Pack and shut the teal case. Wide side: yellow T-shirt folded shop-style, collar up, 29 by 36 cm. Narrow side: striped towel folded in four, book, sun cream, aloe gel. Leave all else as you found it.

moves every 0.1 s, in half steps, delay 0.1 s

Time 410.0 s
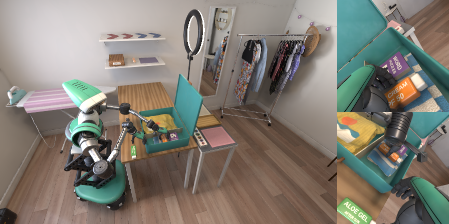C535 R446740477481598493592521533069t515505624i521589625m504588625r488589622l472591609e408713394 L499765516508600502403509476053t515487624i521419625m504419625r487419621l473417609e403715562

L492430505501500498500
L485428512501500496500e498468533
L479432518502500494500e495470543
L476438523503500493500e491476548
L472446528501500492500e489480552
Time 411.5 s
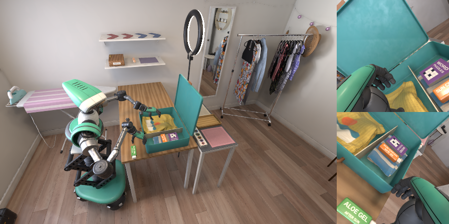C535 R446740477481598493592520533069t515505624i521589625m504588625r488589622l472591609e408712394 L477727546531595508408532477053t515487624i521419625m504419625r487419621l473417609e388702602

L469476559502500488500
L469476559502500488500
L469476561504500489500e443494545
L471478562503500491500e439492543
L473478562502500488500
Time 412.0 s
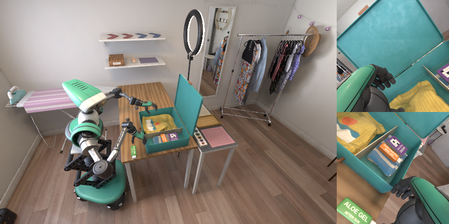C535 R445740477481598493592521533069t515505624i521589625m504588625r488589622l472591609e408712394 L469720563541590511412543478053t515487624i521419625m504419625r487419621l473417609e374702616

L475482555502500488500
L479488545503500493500
L487492529501500496500
L495496513501500498500
hold
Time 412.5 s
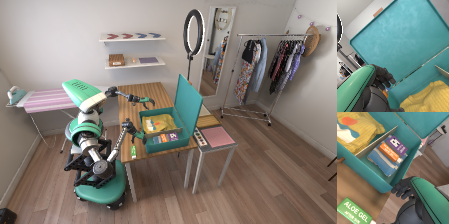C535 R445740477481598493592520533069t515505624i521589625m504588625r488589622l472591609e408713394 L464716575548587512416550479053t515487624i521419625m504419625r487419621l473417609e360702623

hold
hold
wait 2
R500502500e499490497 L500492500e501508498
Re494484498 L498484499e502516494
Re491482497 L498476499e501516492
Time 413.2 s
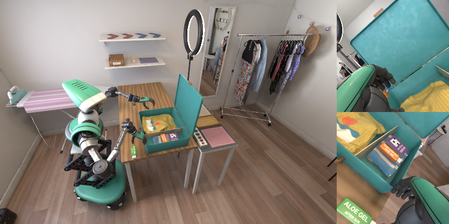C535 R446740478481598493592521533069t515505624i521589625m504588625r488589622l472591609e408712394 L464715575548587512416550479053t515487624i521419625m504419625r487419621l473417609e360703623

Re488476498 L498470499501500498500e500508489
Re486472497 L498468499e500502487
Re486468497 L499464502e499498485
Re486468497 L500462500e500496483
Re485468499 L500462500e500494483
